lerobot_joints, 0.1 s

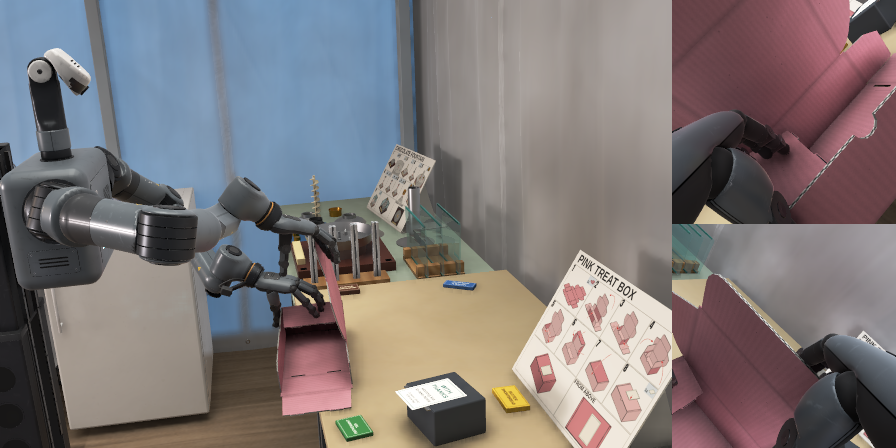R joints 71 63 -79 129 34 -69 85, 557 -52 1030, 16 3 -99, 97 17 16, 96, tips 17 -11 122, 29 104 124, 6 105 125, -18 105 121. L joints 30 57 -74 112 -21 -46 85, 535 93 842, 38 -4 -92, -86 34 -37, 96, tips 15 18 118, 28 -97 126, 6 -106 124, -18 -106 120. Torso joints 682. Base. Camera 432 -1597 1562, 12 95 -28, 99 -14 -6
{"right_j1.pos": 71.2, "right_j2.pos": 63.1, "right_j3.pos": -79.1, "right_j4.pos": 128.6, "right_j5.pos": 33.7, "right_j6.pos": -68.6, "right_j7.pos": 84.9, "right_grip.pos": 100, "right_thumb_x.pos": 17.3, "right_thumb_y.pos": -11.2, "right_thumb_z.pos": 122.5, "right_index_x.pos": 28.9, "right_index_y.pos": 104.2, "right_index_z.pos": 124.1, "right_middle_x.pos": 5.6, "right_middle_y.pos": 105.3, "right_middle_z.pos": 124.7, "right_ring_x.pos": -17.8, "right_ring_y.pos": 104.7, "right_ring_z.pos": 121.1, "left_j1.pos": 29.7, "left_j2.pos": 56.9, "left_j3.pos": -73.5, "left_j4.pos": 112.4, "left_j5.pos": -21.5, "left_j6.pos": -45.7, "left_j7.pos": 85.3, "left_grip.pos": 100, "left_thumb_x.pos": 15.4, "left_thumb_y.pos": 17.6, "left_thumb_z.pos": 118.5, "left_index_x.pos": 28.1, "left_index_y.pos": -96.6, "left_index_z.pos": 126.1, "left_middle_x.pos": 5.6, "left_middle_y.pos": -106.1, "left_middle_z.pos": 124.3, "left_ring_x.pos": -18.0, "left_ring_y.pos": -106.4, "left_ring_z.pos": 120.3, "t1.pos": 681.6, "forward.pos": 0.0, "left.pos": 0.0, "turn_left.pos": 0.0}

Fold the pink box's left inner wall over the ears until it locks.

{"right_j1.pos": 71.2, "right_j2.pos": 62.8, "right_j3.pos": -79.1, "right_j4.pos": 127.8, "right_j5.pos": 33.6, "right_j6.pos": -68.1, "right_j7.pos": 84.6, "right_grip.pos": 100, "right_thumb_x.pos": 17.2, "right_thumb_y.pos": -11.2, "right_thumb_z.pos": 122.7, "right_index_x.pos": 29.1, "right_index_y.pos": 103.9, "right_index_z.pos": 124.4, "right_middle_x.pos": 5.6, "right_middle_y.pos": 105.4, "right_middle_z.pos": 124.4, "right_ring_x.pos": -18.0, "right_ring_y.pos": 104.8, "right_ring_z.pos": 121.1, "left_j1.pos": 30.2, "left_j2.pos": 55.2, "left_j3.pos": -75.2, "left_j4.pos": 111.2, "left_j5.pos": -23.1, "left_j6.pos": -49.5, "left_j7.pos": 82.6, "left_grip.pos": 100, "left_thumb_x.pos": 15.1, "left_thumb_y.pos": 16.0, "left_thumb_z.pos": 119.1, "left_index_x.pos": 28.0, "left_index_y.pos": -101.0, "left_index_z.pos": 124.2, "left_middle_x.pos": 5.6, "left_middle_y.pos": -103.9, "left_middle_z.pos": 124.7, "left_ring_x.pos": -17.9, "left_ring_y.pos": -104.7, "left_ring_z.pos": 121.0, "t1.pos": 681.6, "forward.pos": -0.1, "left.pos": 0.0, "turn_left.pos": 0.0}
